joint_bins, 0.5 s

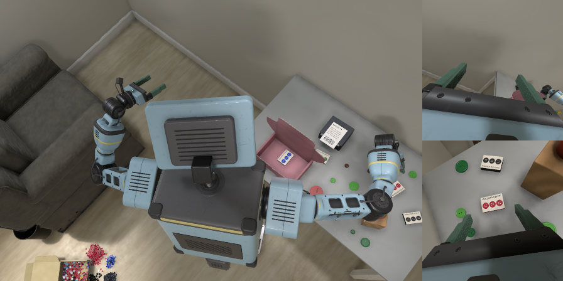R joints 34 70 -36 72 50 -97 -46, 288 -701 83, -43 -39 -82, -67 74 0, 94. L joints 20 54 21 125 -94 58 10, 461 341 431, 78 -58 -25, -48 -80 35, 110. Torso joints 500. Base. Camera -209 -225 1689, 32 21 -92, 18 -97 -15

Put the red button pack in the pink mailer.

121 125 127 113 127 145 122 218 128 128 127 128 128 128 129 255 128 128 128 128
